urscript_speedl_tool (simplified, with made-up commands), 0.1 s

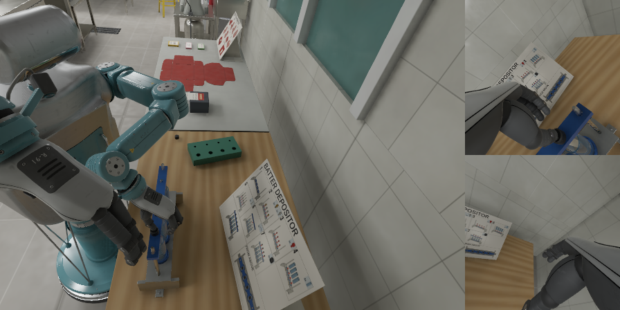R -141 314 169, 0 100 0, 91 0 -41, 96, tips 15 -12 123, 21 106 124, 4 106 125. L -121 609 344, -1 100 -1, -100 -1 6, 27, tips 16 -26 125, 24 -68 125, 7 -67 125. Base. Camera 856, 8 69 72, 99 -11 0

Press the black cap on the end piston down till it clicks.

right: speedl(in_tool([0.000, 0.000, 0.000, 0.00, 0.00, 0.00]), a=5)
right: rq_move(0)
right: set_thumb([0.000, 0.000, 0.000])
right: set_index([0.000, 0.000, 0.000])
right: set_middle([0.000, 0.000, 0.000])
left: speedl(in_tool([0.034, 0.100, -0.113, 0.00, 0.00, 0.00]), a=5)
left: rq_move(159)
left: set_thumb([-0.005, 0.012, -0.002])
left: set_index([-0.005, -0.015, 0.000])
left: set_middle([0.000, -0.020, 0.000])
set_base([0.000, 0.000, 0.00])
